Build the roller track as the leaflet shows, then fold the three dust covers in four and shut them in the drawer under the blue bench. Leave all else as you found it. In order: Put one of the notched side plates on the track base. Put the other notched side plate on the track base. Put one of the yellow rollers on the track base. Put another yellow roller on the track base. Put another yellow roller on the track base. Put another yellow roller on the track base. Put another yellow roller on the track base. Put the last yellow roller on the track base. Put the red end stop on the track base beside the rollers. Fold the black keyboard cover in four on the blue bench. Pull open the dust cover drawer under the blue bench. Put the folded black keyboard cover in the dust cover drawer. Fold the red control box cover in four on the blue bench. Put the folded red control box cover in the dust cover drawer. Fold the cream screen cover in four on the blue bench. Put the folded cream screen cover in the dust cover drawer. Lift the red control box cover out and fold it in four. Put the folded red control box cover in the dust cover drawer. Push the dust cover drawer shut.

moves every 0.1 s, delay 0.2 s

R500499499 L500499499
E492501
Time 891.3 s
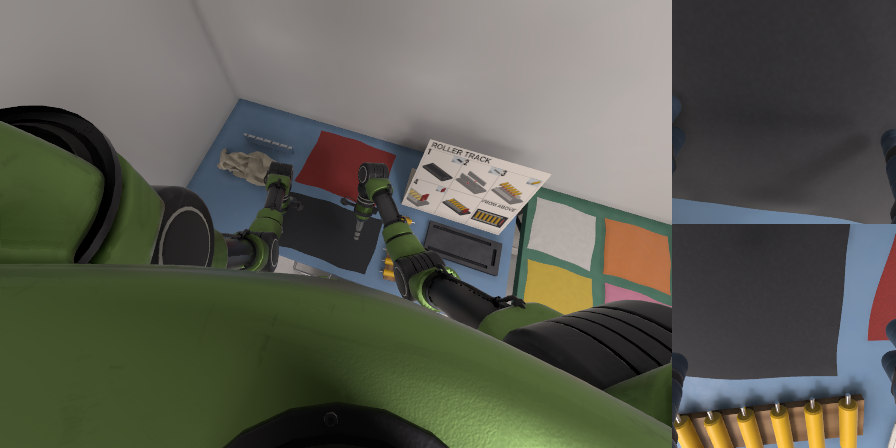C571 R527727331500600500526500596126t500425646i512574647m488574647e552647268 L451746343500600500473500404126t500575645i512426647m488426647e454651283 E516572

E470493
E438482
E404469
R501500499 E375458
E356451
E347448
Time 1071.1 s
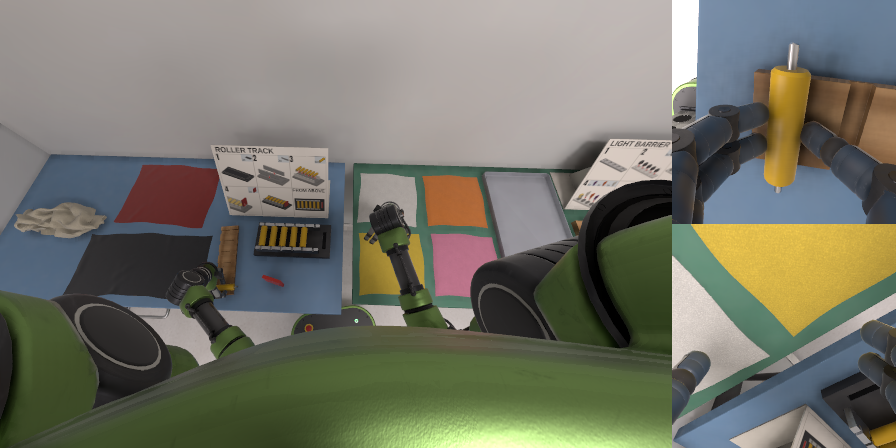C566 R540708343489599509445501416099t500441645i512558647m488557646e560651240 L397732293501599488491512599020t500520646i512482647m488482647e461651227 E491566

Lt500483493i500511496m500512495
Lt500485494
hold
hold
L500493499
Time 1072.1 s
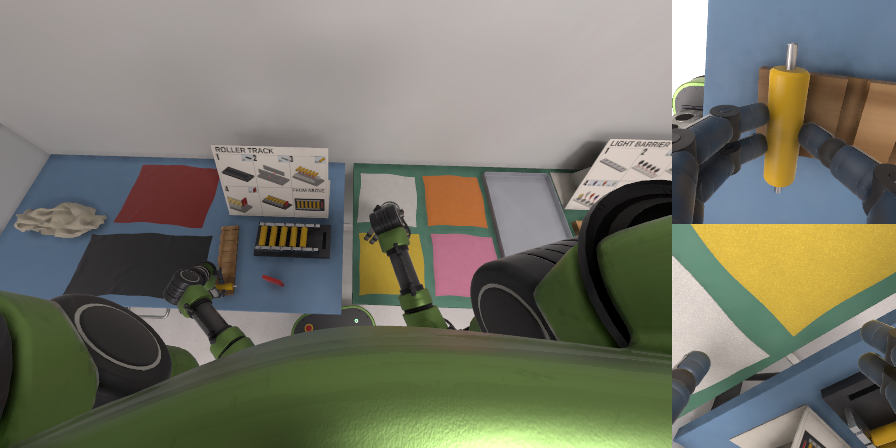C566 R540708343489599509445501416099t500441645i512558647m488557646e560651240 L397728293501599488491512599018t500517645i512483646m488483646e461651227 E491566

L525480518498518501500
L531481522497522501500
L535481525497523500500
L537481527496524500500
L538481527496524500500
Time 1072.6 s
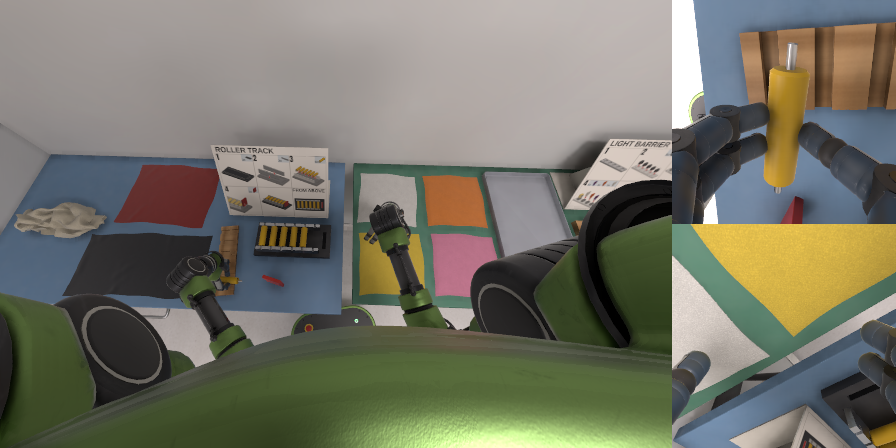C566 R540708343489599509445501416099t500441645i512558647m488557646e560651240 L405720299497599485510515598018t500517645i512483646m488483646e460651224 E491566

L538482527497525500500
L539485526497525500500
L540488525497525501500
L542493523497524502500
L544497522498524502500
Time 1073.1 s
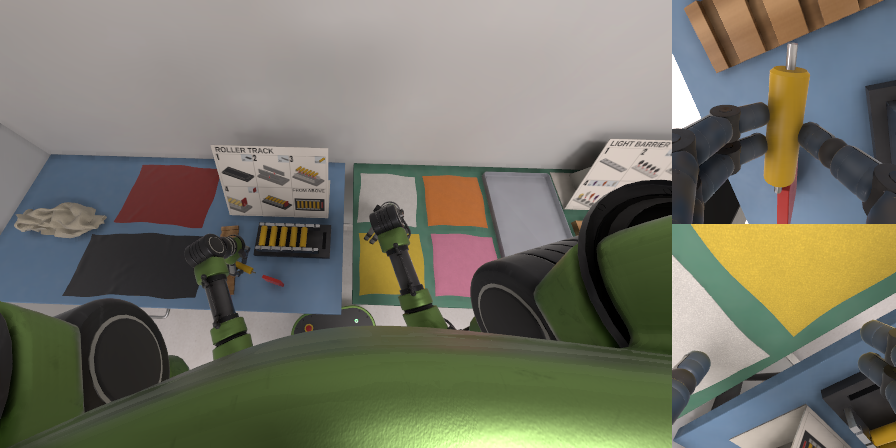C566 R540708343489599509445501416099t500441645i512558647m488557646e560651240 L420714309490598482541520589018t500517645i512483646m488483646e453651224 E491566

L545500521498524502500
L546501521498524502500
L546502520498524503500
L545502521498524503500
L545503520498524503500
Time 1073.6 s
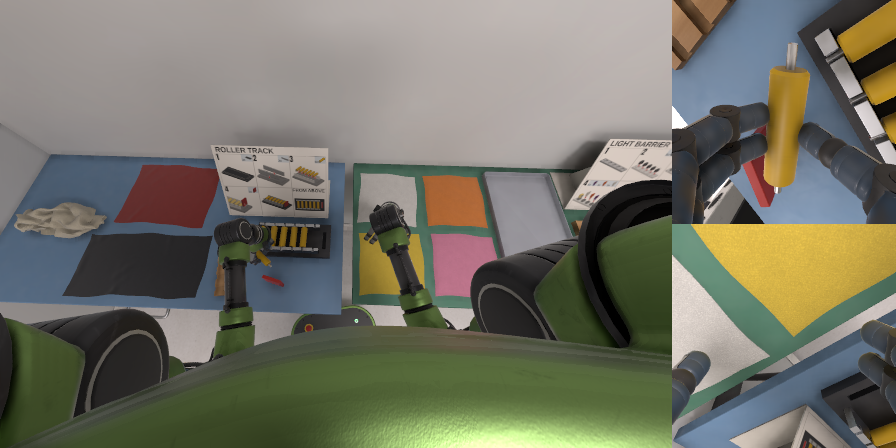C566 R540708343489599509445501416099t500441645i512558647m488557646e560651240 L437713318481597483566525570018t500517645i512483646m488483646e447652229 E491566

L546502521498524503500
L546502520498524502500
L546502519498525502500t500487496i500511496
L545502519498525502500
L545502520498525503500
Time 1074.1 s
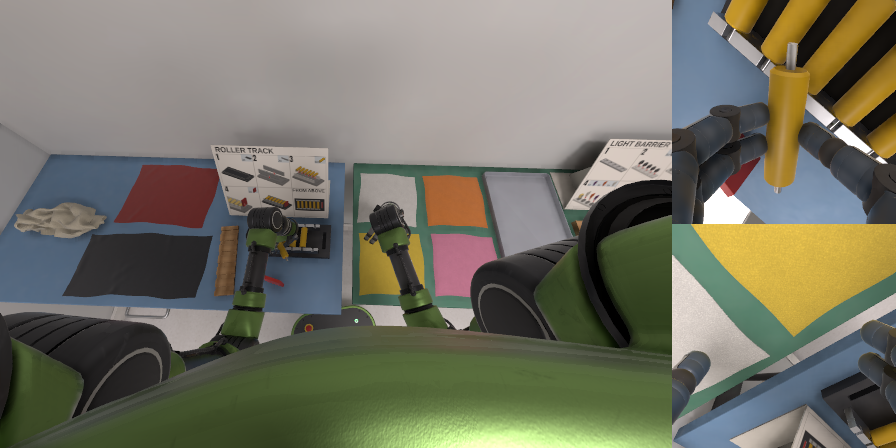C566 R540708342489599509445501416099t500441645i512558647m488557646e560651240 L454714327471595488584531545018t500517645i512483646m488483646e445653239 E491566

L545502520498524503500
L545503520498524503500
L542503518498524503500
L538504516498523502500
L529507512499516501500
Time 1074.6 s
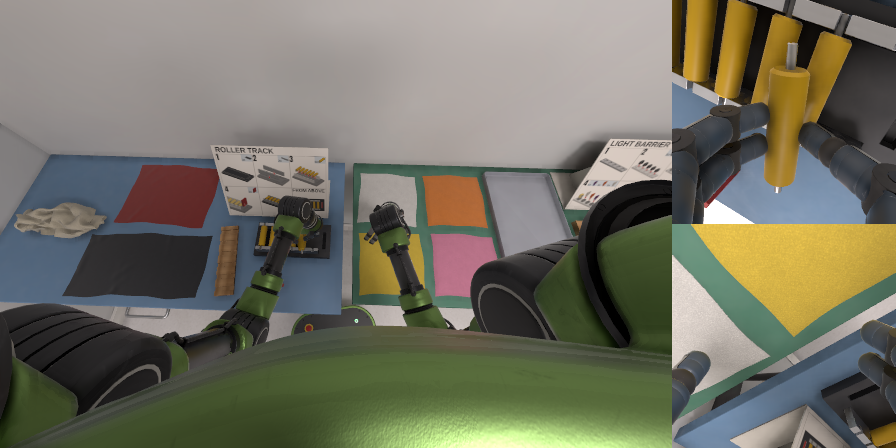C566 R540708342489599509445501416099t500441645i512558647m488557646e560651240 L471715335464593496592536514018t500518645i512483646m488483646e449652251 E491566

L520509508
L511512504500504500500
L505513502
L501510500
hold
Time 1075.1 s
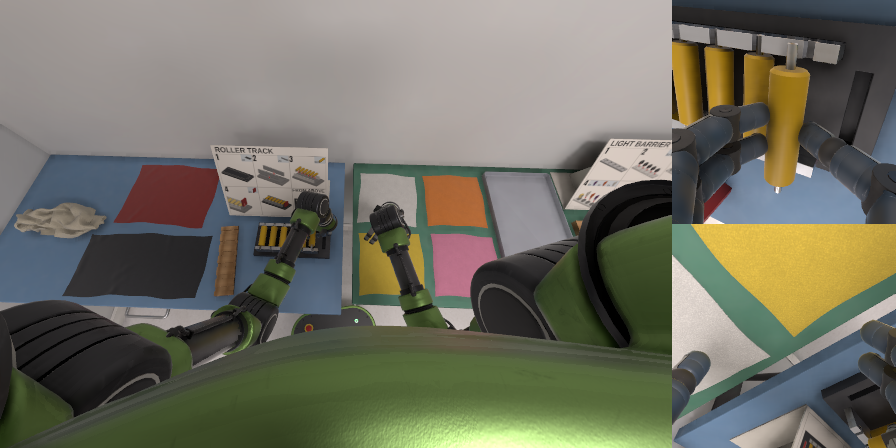C566 R539708342489599509445501416099t500441645i512558647m488557646e559651239 L481719339462593501592538497018t500518645i512483646m488483646e453651259 E491566

hold
hold
hold
L500501499
L500503499
L500505499
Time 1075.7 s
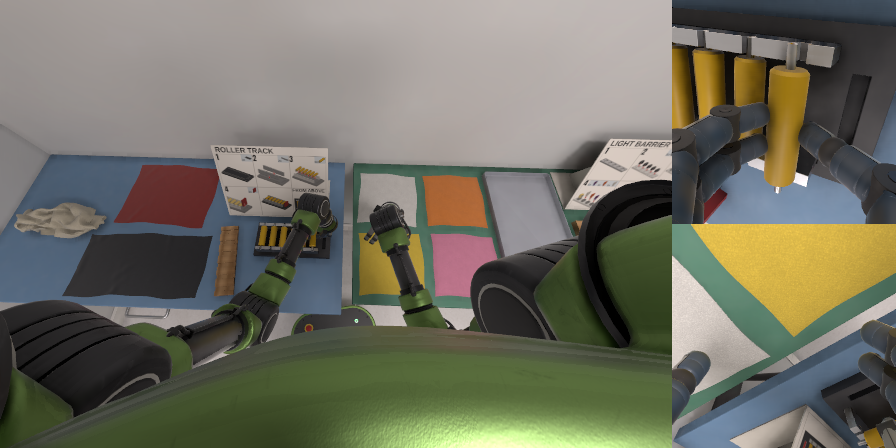C566 R539708342489599509445501416099t500441645i512558647m488557646e559651239 L481721340462593501593538497018t500518645i512483646m488483646e453651260 E491566

L500507498
L500508498
L500508499
L500508499
L500508499
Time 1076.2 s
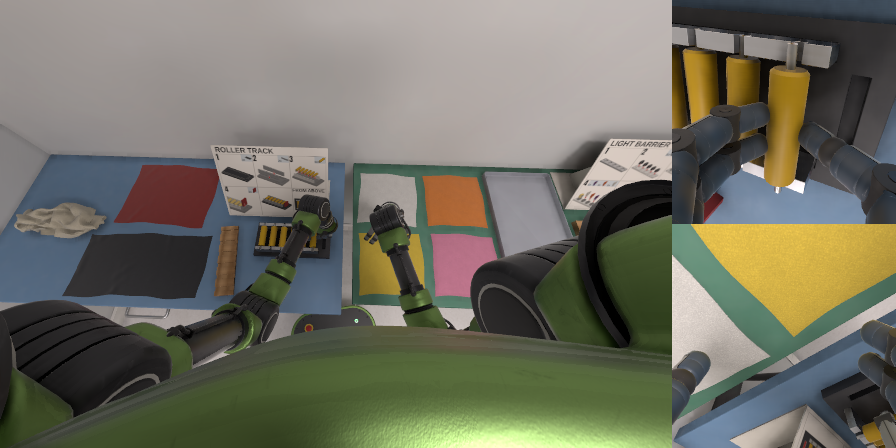C566 R539708342489599509445501416099t500441645i512558647m488557646e559651239 L481724339462593501592538497018t500518645i512483646m488483646e454651260 E491566

hold
hold
hold
hold
L500500499t500490497i500509497m500509497
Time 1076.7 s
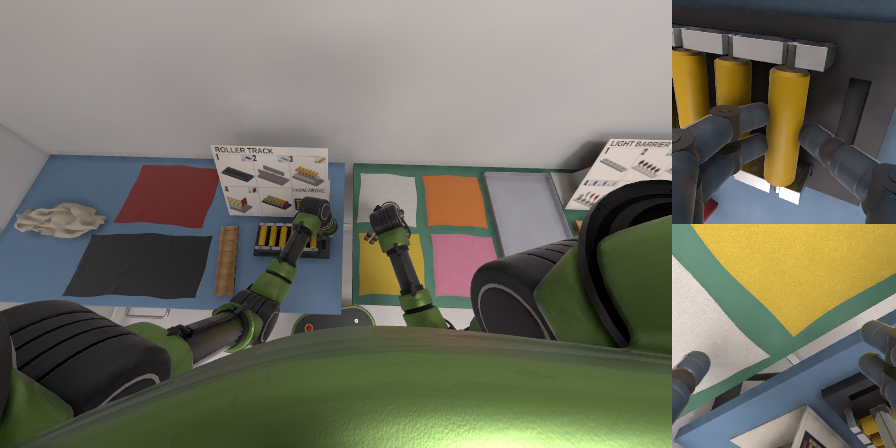C566 R539708342489599509445501416099t500441645i512558647m488557646e559651239 L481726339462593501593538497018t500518645i512483646m488483646e454650261 E491566

Lt500497499i500503499m500503499
Lt500501500i500499500m500499500
Lt500502500i500498500m500498500
Lt500503500i500497500m500497500
Lt500504500i500496500m500496500
Lt500505500i500495500m500496500
